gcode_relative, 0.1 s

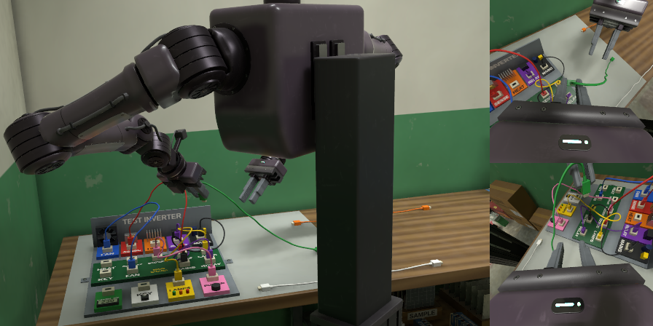R 338 -190 1016, 2 77 -64, 99 -10 -9, 30. L 390 -63 1053, 10 -71 -69, -98 -19 5, 17. Base. Camera -612 840 1442, 66 -71 -23, -74 -67 -5

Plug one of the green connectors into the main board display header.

T1 G91 G1 X0.5 Y-8.5 Z-5.3 A-6.4 B1.6 C-2.9 S59.8
T2 G91 G1 X19.1 Y14.6 Z-1.8 A2.5 B1.0 C4.6 S0.0
